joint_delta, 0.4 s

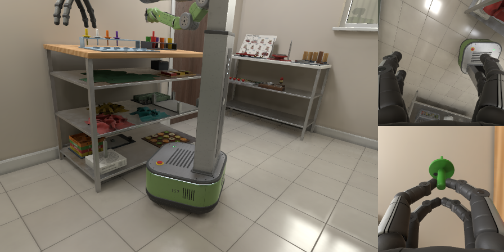R joints 25 -29 62 70 103 34 56, 550 -541 1106, 61 -79 4, 2 -3 -100, 10, tips 19 -12 147, 18 14 146, -18 6 144, -18 -6 144. L joints 51 -22 90 48 113 156 152, 333 504 987, 0 0 -100, 0 -100 0, 126, tips 18 74 147, 18 -74 147, -18 -74 147, -18 74 147. Torso joints 738. Base. Camera -342 1299 962, 25 -91 -34, -95 -29 7

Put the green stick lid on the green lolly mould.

R485533575441614655439490t500509497i500488495m500496498r500504498 B500500500
